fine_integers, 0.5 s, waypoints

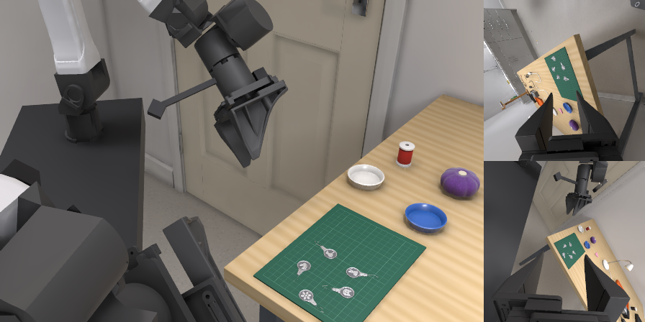R 211 -195 221, 41 77 -49, 81 -6 58, 75. L 334 83 125, 41 -62 -67, -19 66 -73, 43. Camera 236 -559 557, 11 82 -56, 99 -14 0
21090,-19540,22081,-15862,-20193,-14850,7500,33373,8337,12468,-4968,25683,-10809,4301

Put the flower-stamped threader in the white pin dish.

21079,-19544,22083,-15866,-20192,-14852,7500,34913,3414,11083,2002,26265,-7695,3327
